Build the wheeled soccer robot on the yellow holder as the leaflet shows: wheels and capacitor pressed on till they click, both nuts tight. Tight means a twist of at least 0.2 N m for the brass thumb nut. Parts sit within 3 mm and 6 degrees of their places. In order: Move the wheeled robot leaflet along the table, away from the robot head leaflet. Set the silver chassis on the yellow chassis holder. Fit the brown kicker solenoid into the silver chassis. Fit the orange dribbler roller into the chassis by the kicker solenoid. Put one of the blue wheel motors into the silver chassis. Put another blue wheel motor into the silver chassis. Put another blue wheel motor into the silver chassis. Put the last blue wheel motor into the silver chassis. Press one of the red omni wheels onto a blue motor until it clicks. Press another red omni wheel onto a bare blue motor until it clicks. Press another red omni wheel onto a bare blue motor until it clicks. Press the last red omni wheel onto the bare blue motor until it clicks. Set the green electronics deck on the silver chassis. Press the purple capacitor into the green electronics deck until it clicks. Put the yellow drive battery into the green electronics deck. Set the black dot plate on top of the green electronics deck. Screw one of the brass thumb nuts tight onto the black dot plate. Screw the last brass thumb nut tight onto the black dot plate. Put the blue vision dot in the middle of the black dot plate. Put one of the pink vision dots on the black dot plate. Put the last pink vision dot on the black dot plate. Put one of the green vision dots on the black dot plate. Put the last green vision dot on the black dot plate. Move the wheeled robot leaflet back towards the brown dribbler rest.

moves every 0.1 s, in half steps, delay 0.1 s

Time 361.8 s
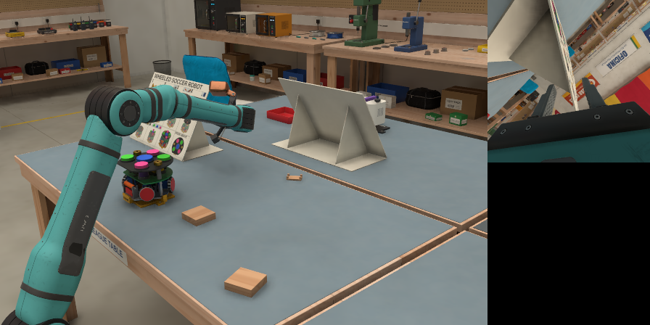C520 R454627731432515572432450446050

R457506542
R460504536
R467502530
R479500516
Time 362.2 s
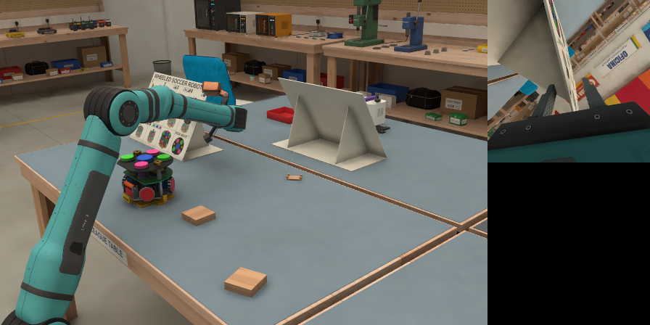C520 R448628738432515572432450446050

R488498508
hold
R499496499500500500460
R500496497500500500460
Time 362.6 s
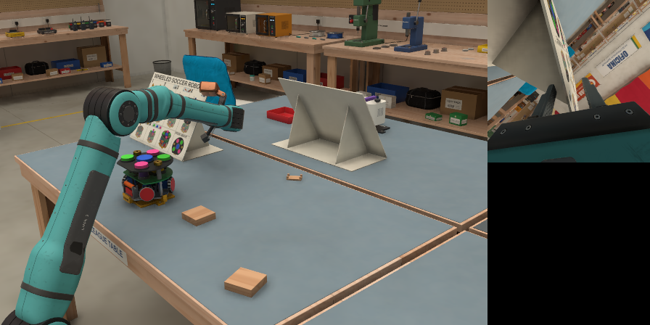C520 R446628740432515572432450446050

R500496497500500500460
hold
hold
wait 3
R499474496
